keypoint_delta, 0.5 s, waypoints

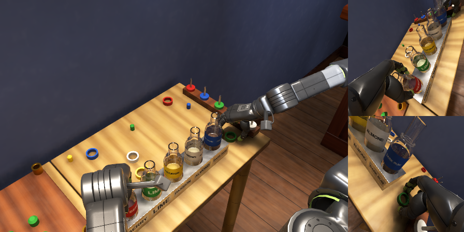R 191 757 710, -8 100 3, -92 -9 38, 49, tips 15 15 124, 24 79 125, 6 79 125, -10 40 66, -21 39 60. L -116 660 412, 0 100 1, 13 1 -99, 44, tips 15 -16 124, 24 -75 125, 7 -74 126, -10 -43 56, -22 -42 51. Base. Camera 775, 0 69 73, 100 0 0

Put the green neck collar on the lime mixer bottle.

R500502500471497511529502487t500514500i500485500m500486500r500501500l500500501 L501498500500500496499500505t500502500i500498500m500498500r500500499l500500500 B500500500
